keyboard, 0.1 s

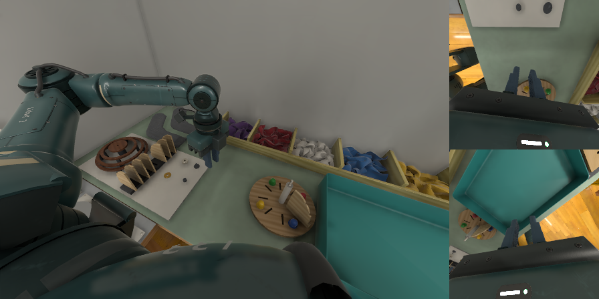R 466 228 59, -1 100 -1, 56 0 -83, 24. L -38 336 310, 1 100 1, 63 -1 78, 20. Base. Head 26 43. Camera 1329, 0 68 73, 100 0 0

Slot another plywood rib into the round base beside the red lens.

L> a27 w8 q2
